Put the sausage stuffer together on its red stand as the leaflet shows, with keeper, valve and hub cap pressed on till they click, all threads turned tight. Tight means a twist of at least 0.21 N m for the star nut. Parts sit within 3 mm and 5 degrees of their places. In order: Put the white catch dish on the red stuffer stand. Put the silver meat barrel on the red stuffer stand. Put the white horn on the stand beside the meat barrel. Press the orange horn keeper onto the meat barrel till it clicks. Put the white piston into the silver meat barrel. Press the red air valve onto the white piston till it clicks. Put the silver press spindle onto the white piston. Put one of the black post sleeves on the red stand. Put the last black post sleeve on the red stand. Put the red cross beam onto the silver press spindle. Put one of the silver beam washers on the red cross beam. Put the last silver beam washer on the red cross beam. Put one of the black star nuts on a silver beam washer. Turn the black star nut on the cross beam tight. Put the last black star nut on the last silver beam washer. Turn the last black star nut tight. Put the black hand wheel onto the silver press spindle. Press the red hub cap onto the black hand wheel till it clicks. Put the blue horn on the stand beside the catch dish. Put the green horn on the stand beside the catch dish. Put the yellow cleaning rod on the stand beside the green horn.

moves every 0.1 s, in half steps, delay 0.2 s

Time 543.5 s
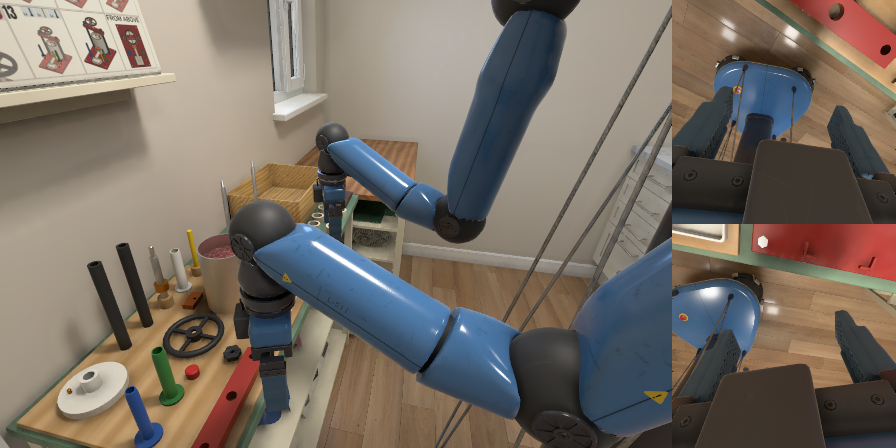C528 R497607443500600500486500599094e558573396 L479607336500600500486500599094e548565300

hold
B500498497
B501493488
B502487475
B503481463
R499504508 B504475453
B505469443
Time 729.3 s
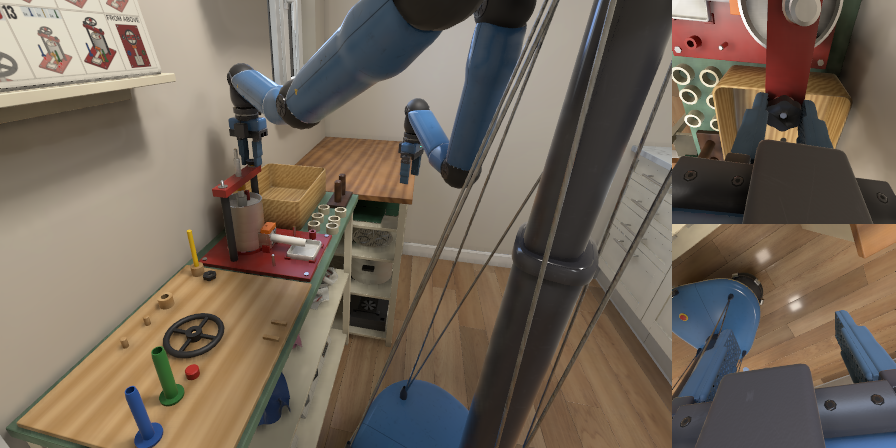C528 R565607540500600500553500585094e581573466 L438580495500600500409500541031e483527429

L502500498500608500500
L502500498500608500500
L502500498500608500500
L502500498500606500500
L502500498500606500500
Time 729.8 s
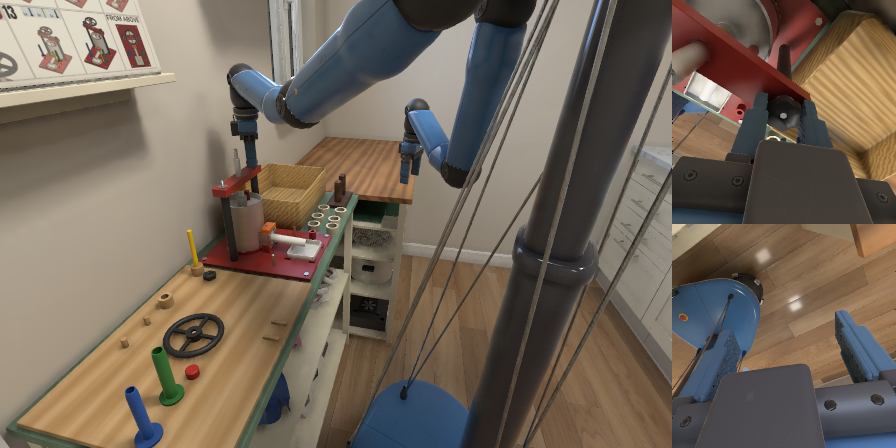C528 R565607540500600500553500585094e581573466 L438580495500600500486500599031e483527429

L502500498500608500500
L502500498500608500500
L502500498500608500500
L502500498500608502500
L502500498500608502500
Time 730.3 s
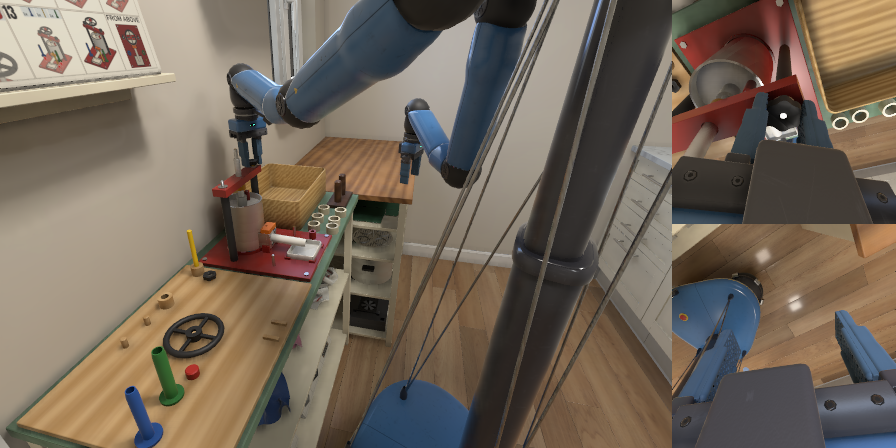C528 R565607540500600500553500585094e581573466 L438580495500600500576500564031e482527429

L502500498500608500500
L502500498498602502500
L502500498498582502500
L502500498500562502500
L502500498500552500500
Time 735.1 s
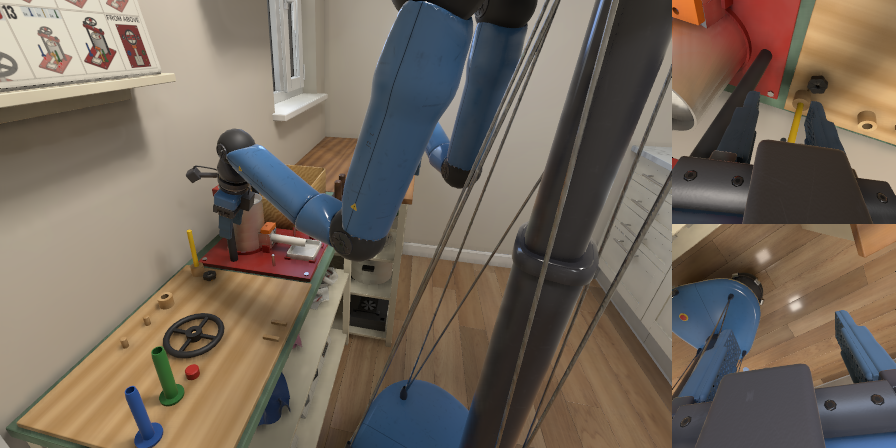C528 R565607540500600500553500585094e581573466 L433605436476595522478517404046e508570377

L461554490480508478500
L472540497484506478500
L482528502488506483500
L490516503493504491500
hold
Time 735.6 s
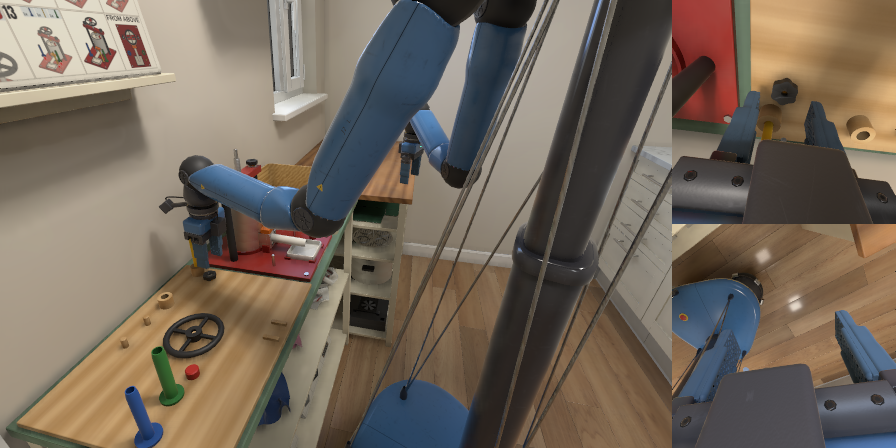C528 R565607540500600500553500585094e581573466 L421622431496600503471502404046e491563386

hold
hold
hold
hold
hold
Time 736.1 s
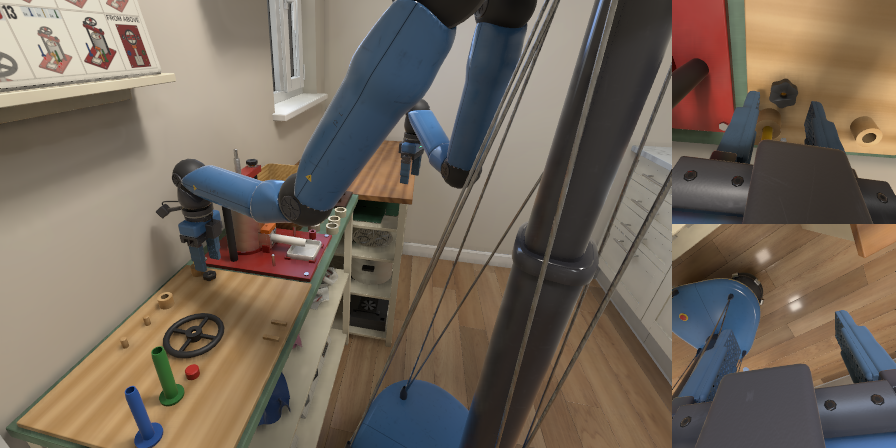C528 R565607540500600500553500585094e581573466 L419624431500600500469500405046e487560388

L500500502
hold
hold
L496512498
L494526499500502498500
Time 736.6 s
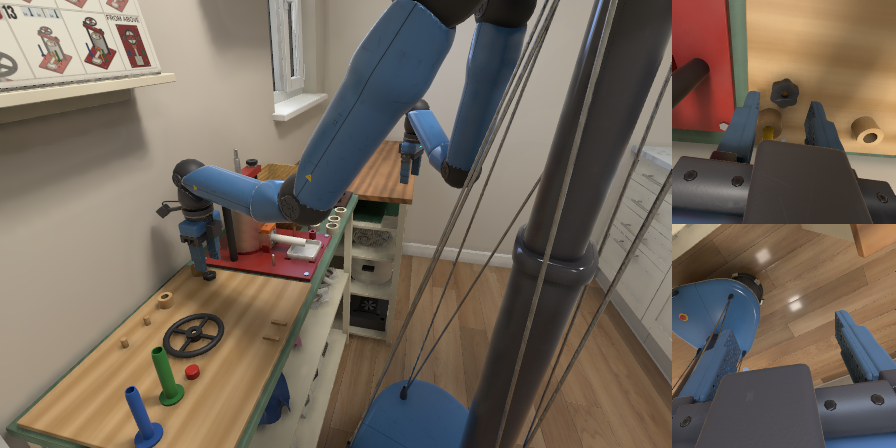C528 R565607540500600500553500585094e581573466 L419624431500600500469500405046e487560388

L496536500
L498538500500502500500
L500532500
L500522500
L502510500
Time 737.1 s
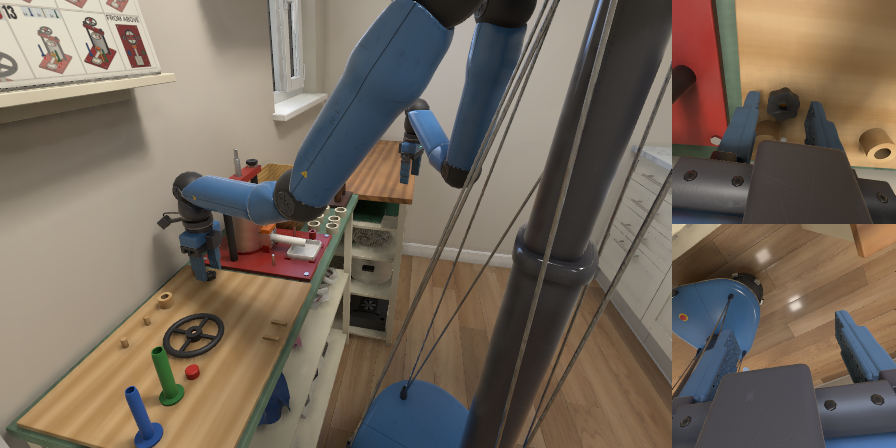C528 R565607540500600500553500585094e581573466 L418633431501600500468500405046e485559389

hold
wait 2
L500500498500500500460
L500500498500500500460
L500500500500500500460
hold
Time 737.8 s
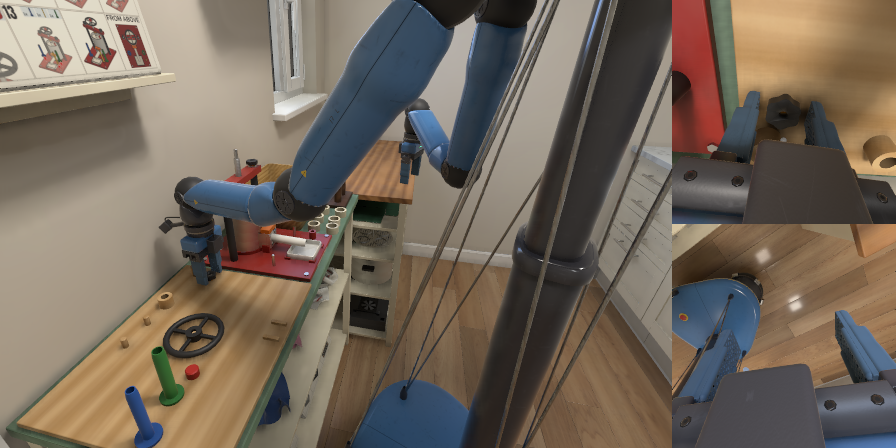C528 R565607540500600500553500585094e581573466 L419635431500600500468500405046e485558390

L500498500500500500468
hold
L500490498
L502472498
L502464498
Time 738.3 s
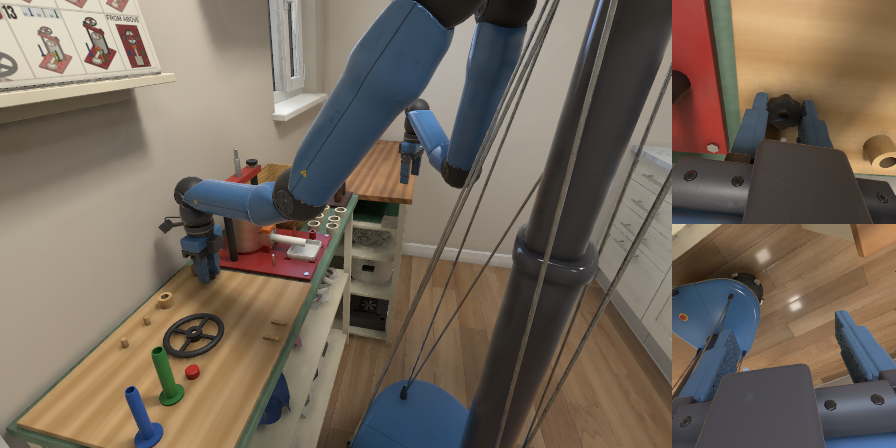C528 R565607540500600500553500585094e581573466 L419635431500600500468500405032e484558390

L500468500
L498480502
L498490502
hold
hold
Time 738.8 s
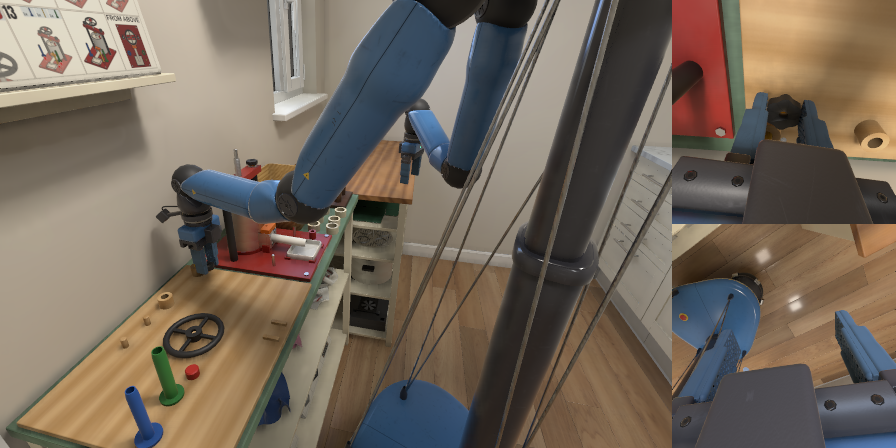C528 R565607540500600500553500585094e581573466 L419627431500600500468500405032e486559389

hold
B496499500
B485495500
B470490500
B460486501
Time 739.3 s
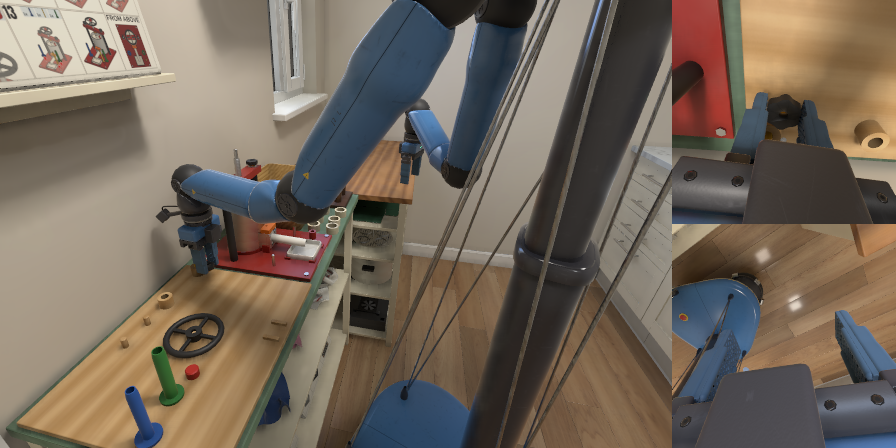C528 R566607540500600500553500585094e582573465 L419628431501600500468500405032e486559389

B458485501
B463487500
B475492500
hold
hold
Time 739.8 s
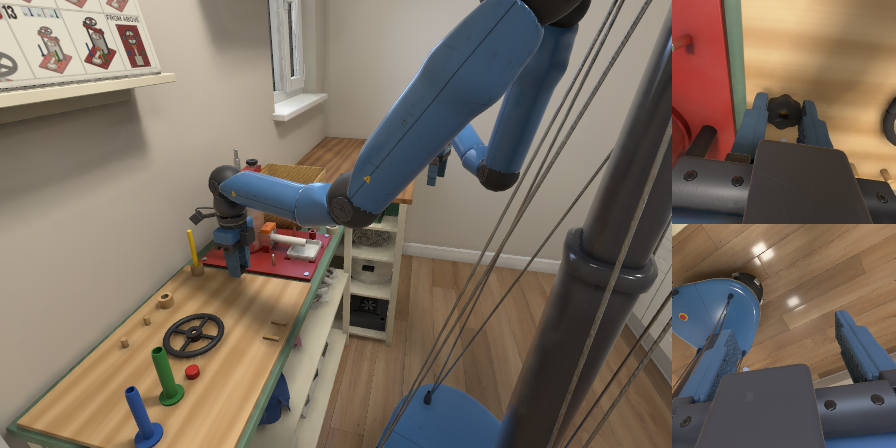C528 R589606534499600500553500585094e602573461 L442626426499600500468500405032e506559384

hold
hold
hold
hold
hold
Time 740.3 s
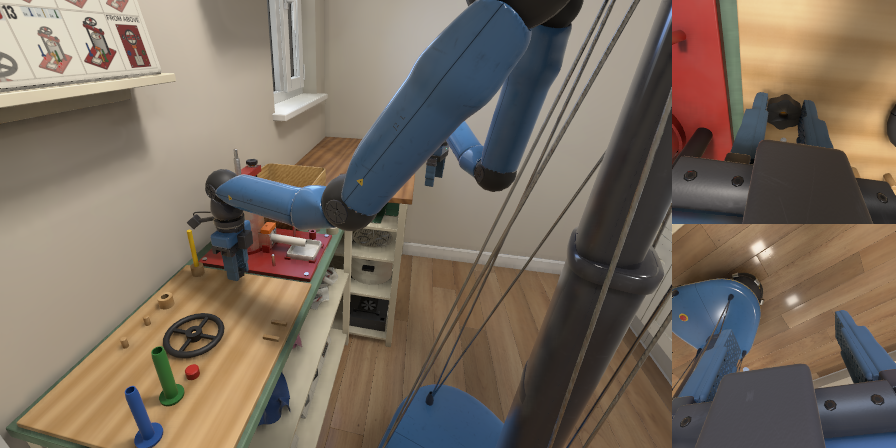C528 R586607535501600500552500585094e604573460 L439628426501600500468500405032e508559384

hold
hold
hold
L496478504 B500500500
L495450506502496502500
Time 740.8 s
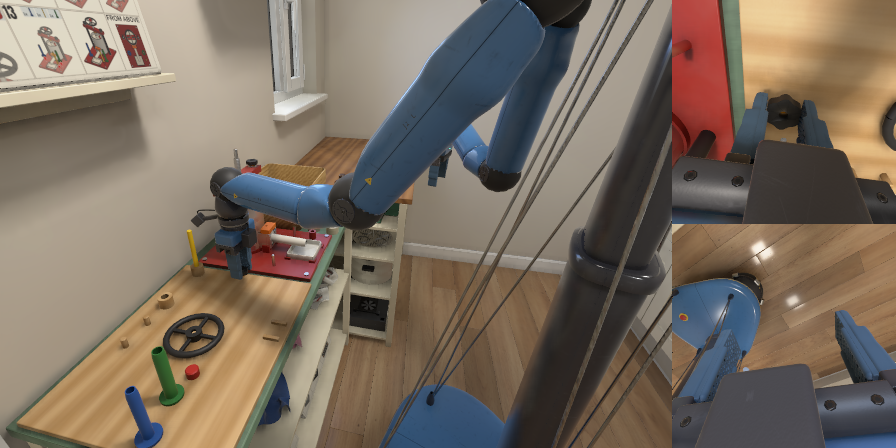C528 R587607535500600500553500585094e604573460 L441627426500600500468500405032e508559383

L491426509503488506500
L487414513507478511500
L480410518513462513500
L476414520518448516500
L478426520522440516500
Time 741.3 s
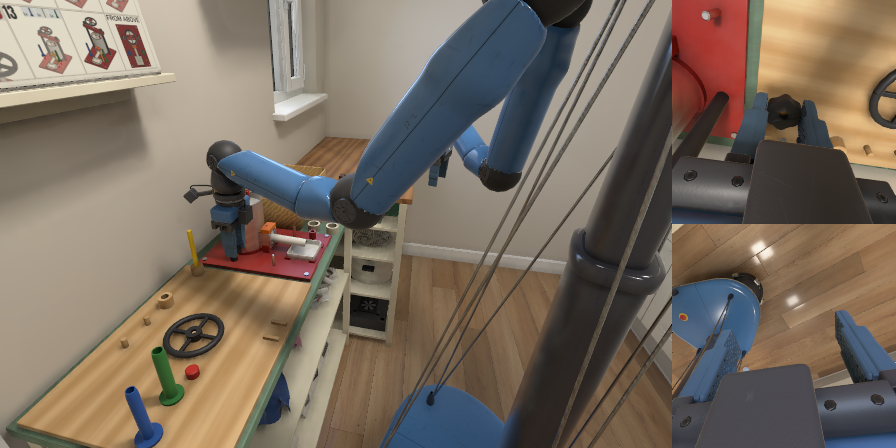C528 R588607535500600500553500585094e604573460 L438610428494600504480503402032e509559384

L484440516525438513500
L488452515527438509500
L491460513527438507500
L491466513528438503500
L491470513530438499500
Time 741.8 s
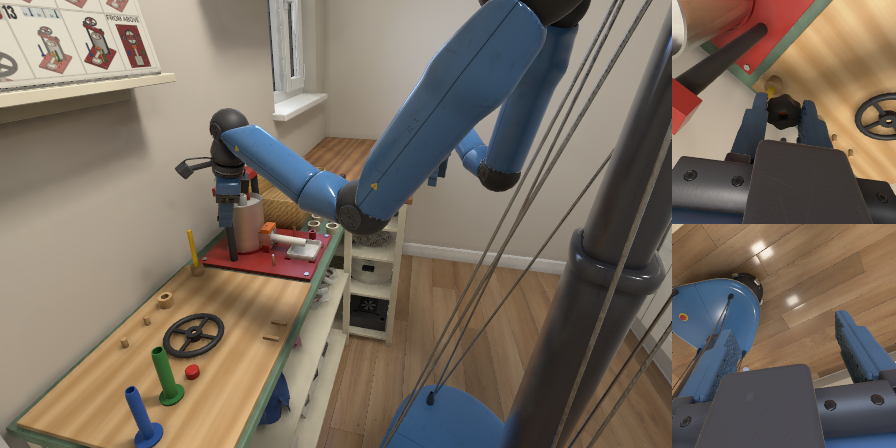C528 R588607535500600500553500585094e604573460 L433593433476595518534526410032e511561382

L491472511530440497500
L491474511531440495500
L493476511533440493500
L495478512533440491500
L495480512534442487500
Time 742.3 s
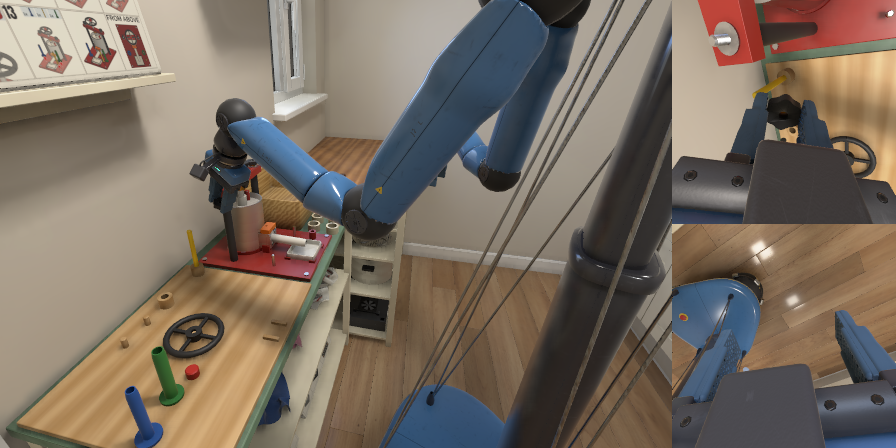C528 R588607535500600500553500585094e604573460 L431585436464590526577544454032e514563381

L495480512534442487500
L495482510534442485500
L495484510534442484500
L495484510534442482500
L495484510532444479500
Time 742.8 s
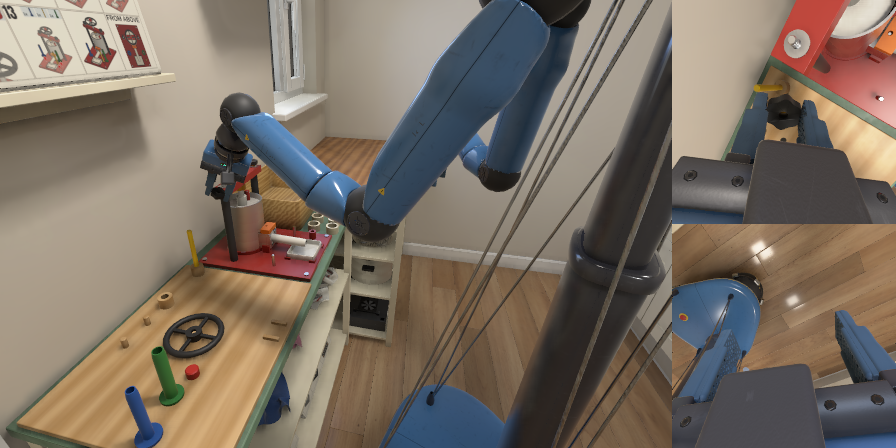C528 R588607535500600500553500585094e604573460 L429580439458585533591539516032e515563381

L497486510532444479500
L497486510532444479500
L497486510531444477500
L495486510531444475500
L497488510531444475500
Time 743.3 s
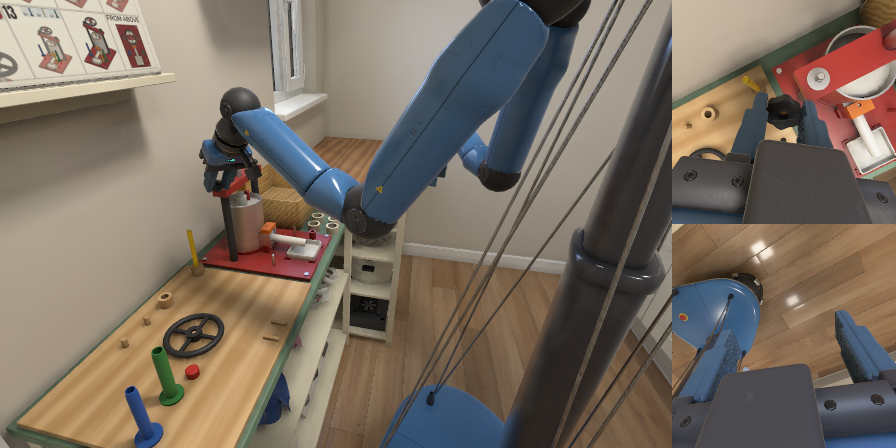C528 R588607535500600500553500585094e604573460 L428576442456583535572508569032e514563381

L497490510529444475500
L497490510529444473500
L497490510527442473500
L499492510525442473500
L499492510525442473500
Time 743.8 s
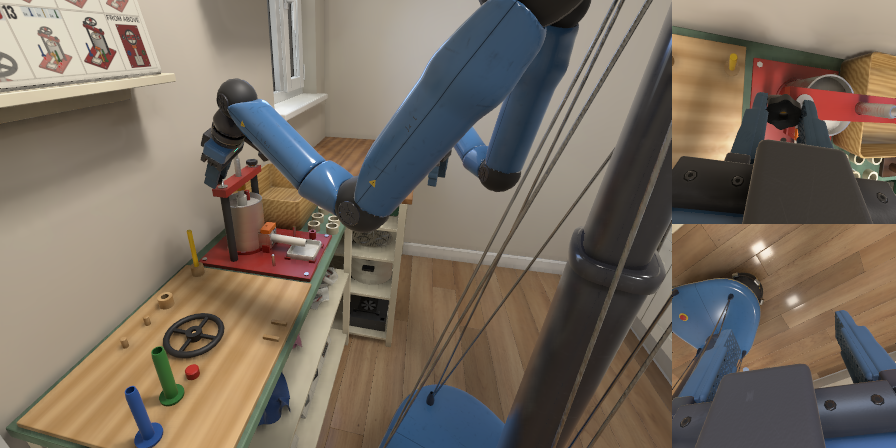C528 R588607535500600500553500585094e604573460 L427573445458583535524473593032e511561384

L499490510525442473500
L499492510523442470500
L499492510521442470500
L499494510517442472500
L499494510515440471500
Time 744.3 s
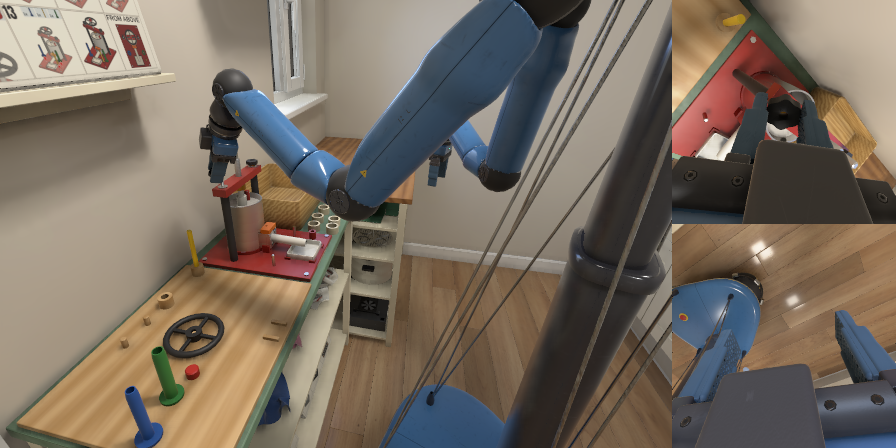C528 R588607535500600500553500585094e604573460 L427571448462587532463454581032e507557388

L499494510515440471500
L499494510513440471500
L501494508509438471500
L501496508507438473500
L501496508505440474500
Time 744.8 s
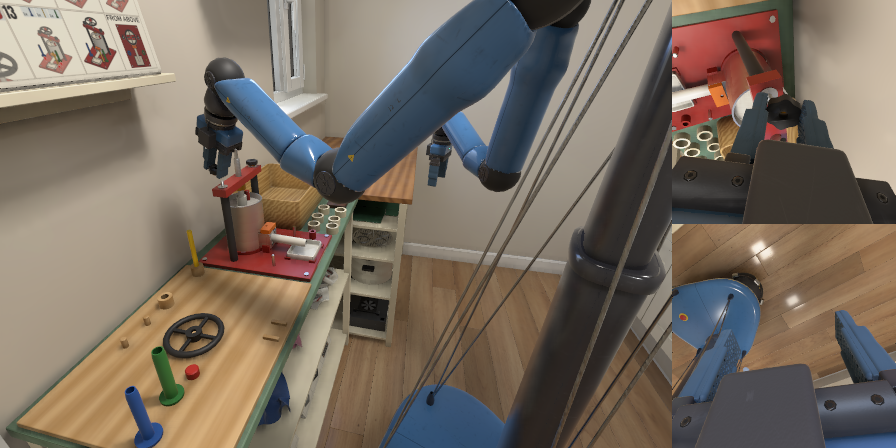C528 R588607535500600500553500585094e604573460 L426570451471592525416463539032e502551393

L501496508503442474500
L501496508501444476500
L501498506496450479500
L502498504494454479500
L502498504494460481500
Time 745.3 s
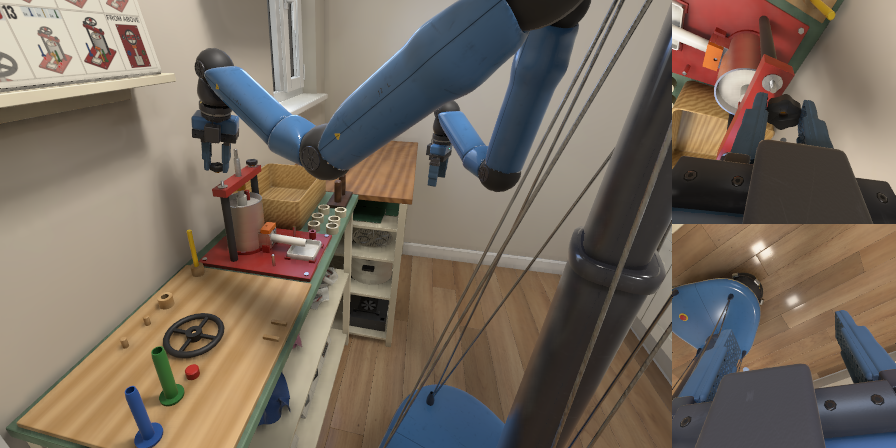C528 R588607535500600500553500585094e604573460 L427569453483598514402485486032e496543399

L502498502494466485500
L502498502497480492500
L502498500
hold
hold
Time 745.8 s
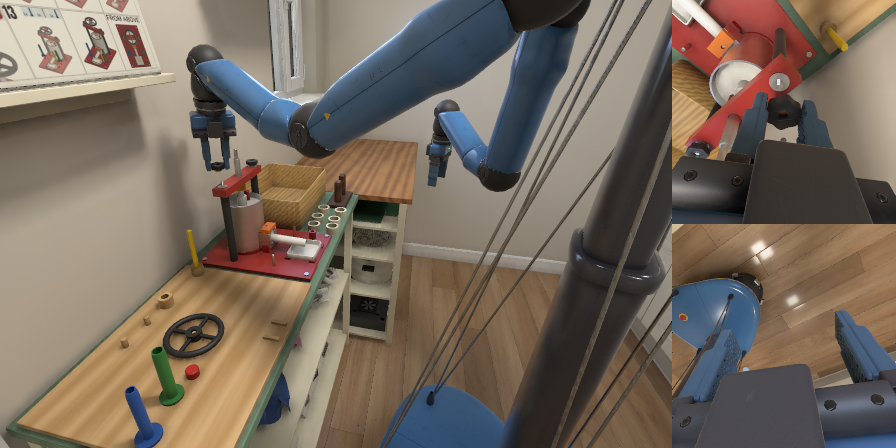C528 R588607535500600500553500585094e604573460 L427569454494600506409496458032e491534404

L502498500496490496500
L502500502493480491500
L502500502493480491500
L502500500495484491500
L500498500496490496500
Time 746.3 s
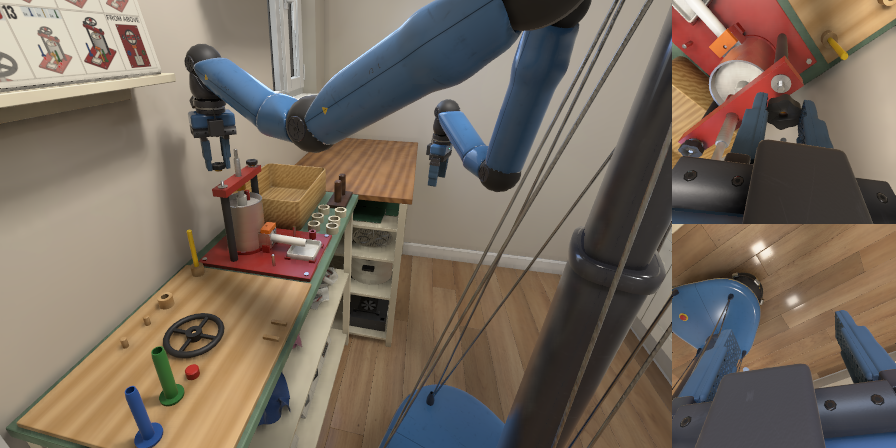C528 R588607535500600500553500585094e604573460 L427569454497600502413499450032e490532405

hold
hold
hold
L504504500
L506508499
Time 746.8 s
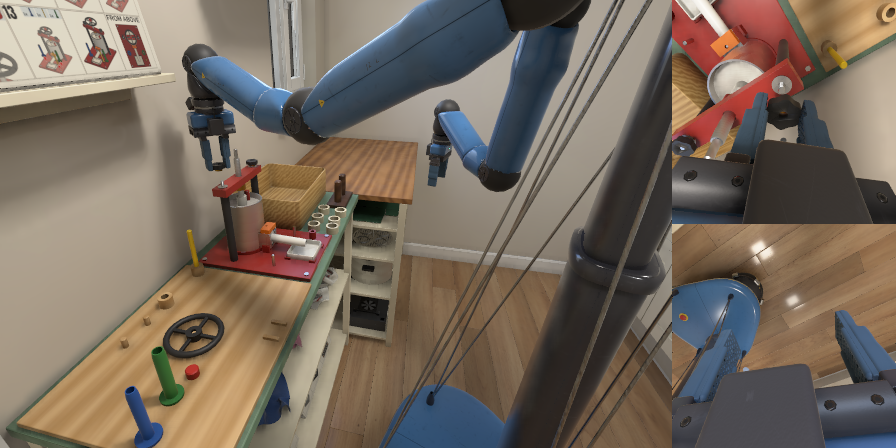C528 R588607535500600500553500585094e604573460 L427569454500600500416500445032e488529406

L506510499502500500500
L504510498
L502510498
L500510500
L500510500
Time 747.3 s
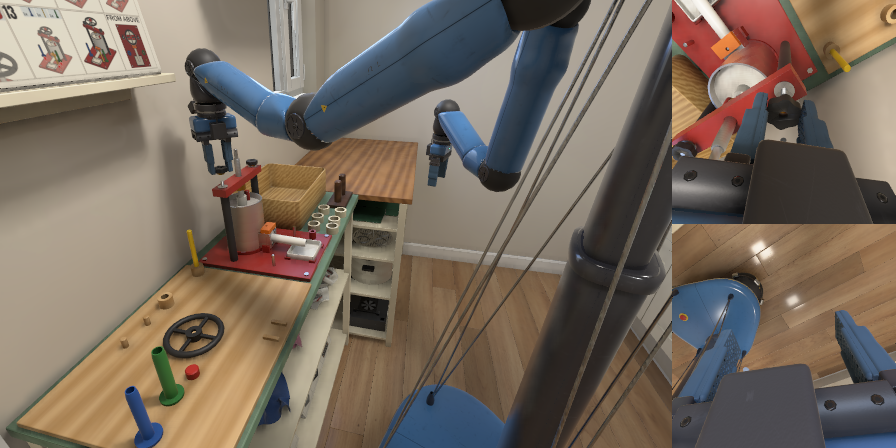C528 R588607535500600500553500585094e604573460 L428571454500600501416500445032e489531405

L500510500
L500510500
L500510500
L500510500
L502510500
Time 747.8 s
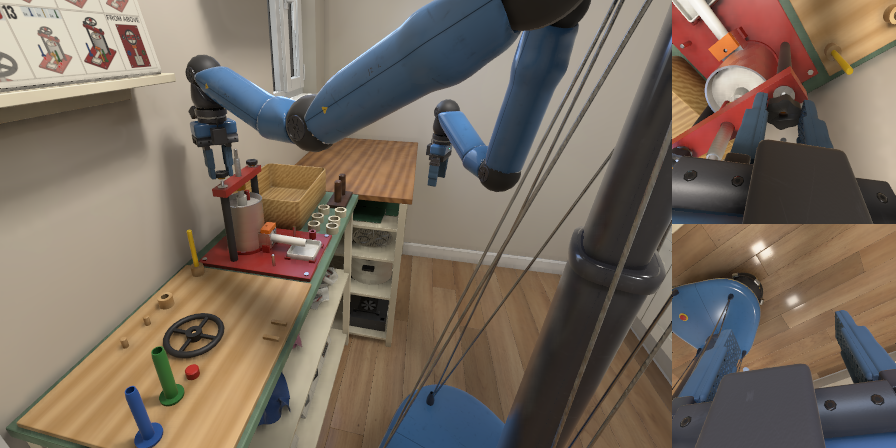C528 R588607535500600500553500585094e604573460 L428574454500600501416500445032e490532405

L502510498
L500510498
L500512500
L500510500
hold
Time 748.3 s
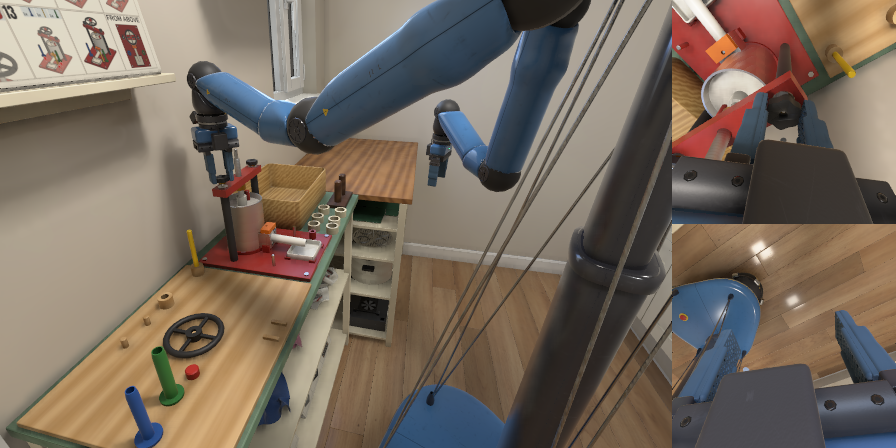C528 R588607535500600500553500585094e604573460 L428577454500600501416500445032e490533405

hold
L502502500500548500500
L502502500500598500500
L502502500500616500500
L502502500500616500500
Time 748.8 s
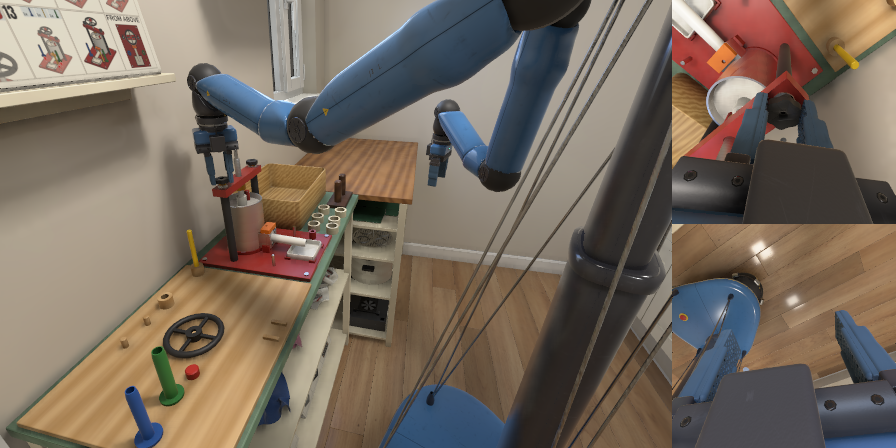C528 R588607535500600500553500585094e604573460 L428578454500600500406500467032e490532405

L502502500500616500500
L502502500500616500500
L502502500500618500500
L502502500500618500500
L502504500500616500500
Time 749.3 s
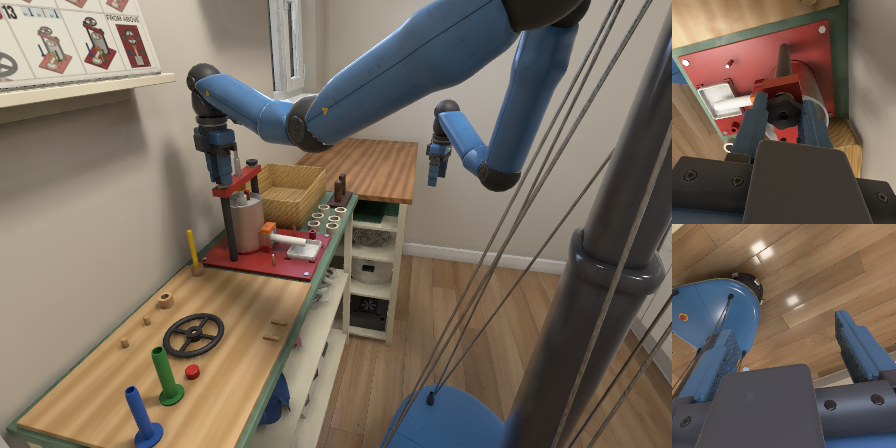C528 R588607535500600500553500585094e604573460 L428578454500600500427500568032e490532405

L502504500500616500500
L502504500500618500500
L502504500502618500500
L502504500502616500500
L502504498500616500500
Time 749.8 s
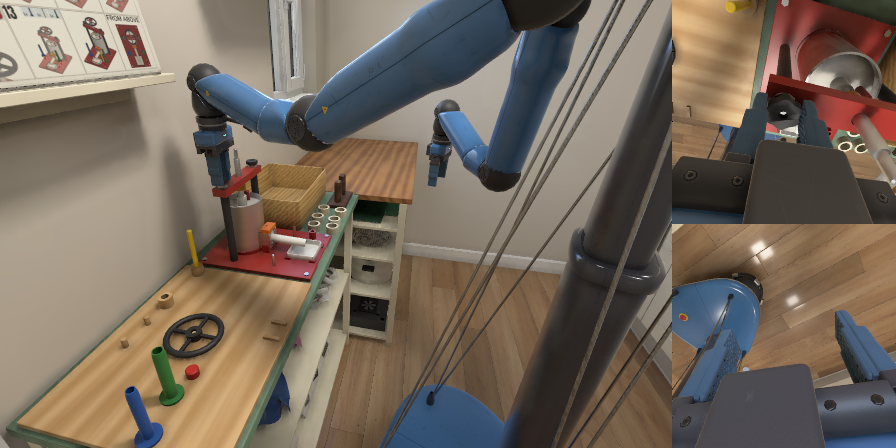C528 R588607535500600500553500585094e604573460 L428578454500600500527500596032e490532405

L502504498500618500500
L502504498500618500500
L502504498500616500500
L502504498500616500500
L502504498500616500500
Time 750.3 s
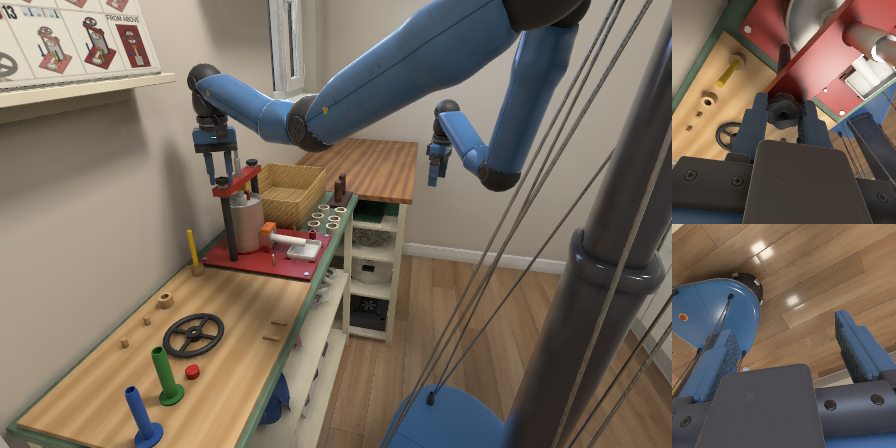C528 R588607535500600500553500585094e604573460 L428578454500600500598500520032e490532405

L502504498500616500500
L502504498500616500500
L502504498500618500500
L502504498500618500500
L502504498500616500500
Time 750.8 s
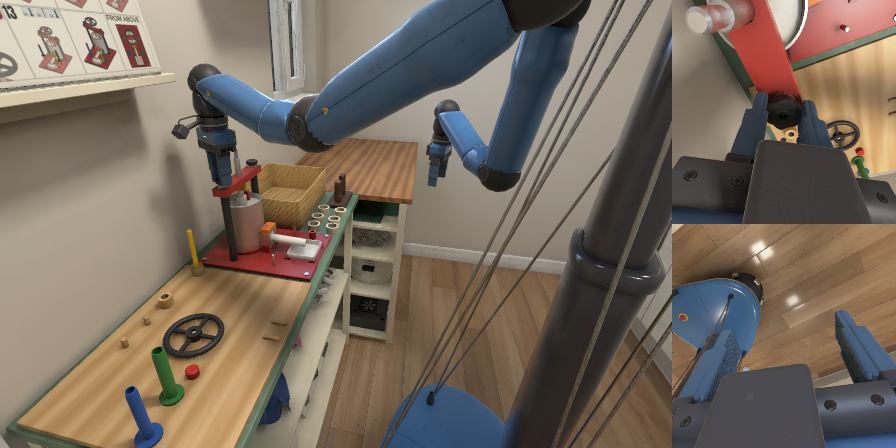C528 R588607535500600500553500585094e604573460 L428578454500600500563500422032e490532405

L502504498500616500500
L502506498500610500510
L502506498500572500500
L502504498500528500500
hold
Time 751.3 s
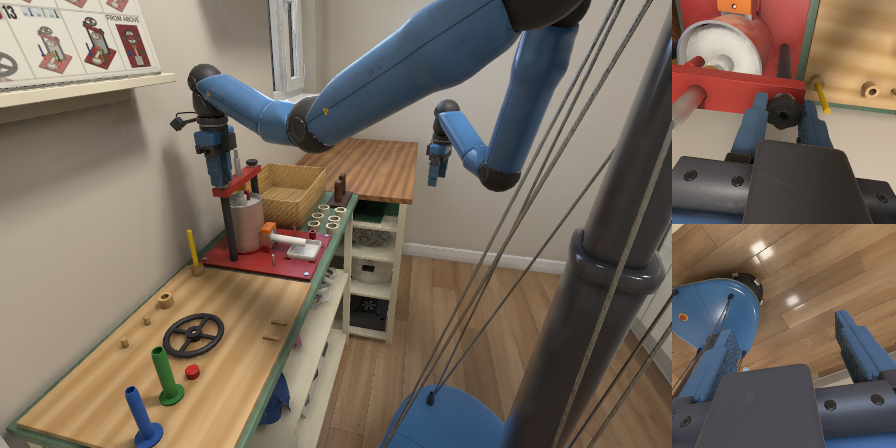C528 R588607535500600500553500585094e604573460 L428578454500600500466500406032e490532405

L502504500500502500500
L500502500
hold
hold
L500498500
hold
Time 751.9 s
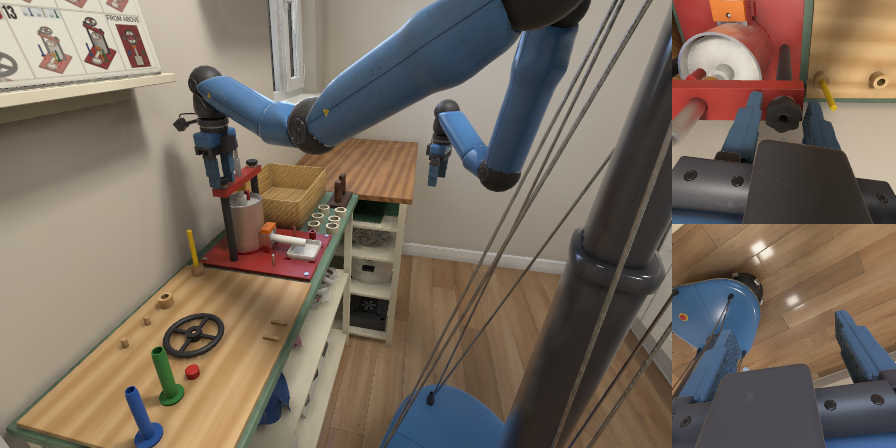C528 R588607535500600500553500585094e604573460 L428579454500600500460500408042e490533405

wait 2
L500500500500452500500
L500498500500404500500
L500498500500388500500
L500498500500386500500
L500500500500384500500
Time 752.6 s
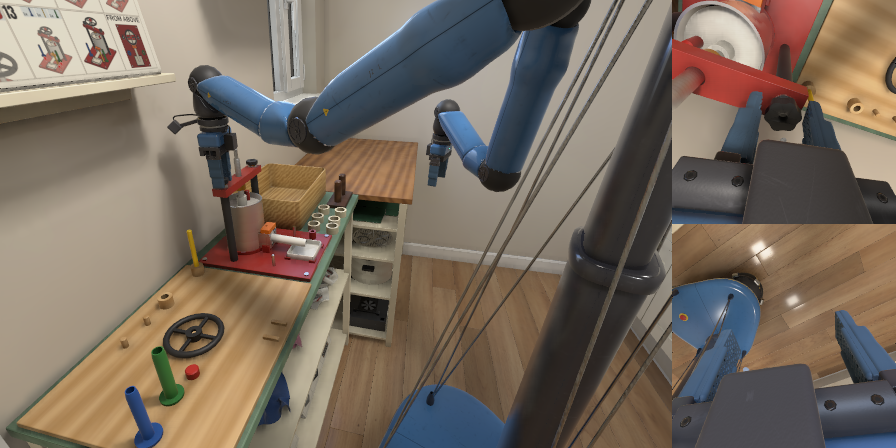C528 R588607535500600500553500585094e604573460 L428579454500600500505500400042e490533405

L500500500500386500500
L500500500500386500500
L500498500500386500500
L500498498500386500500
L500498498500386500500
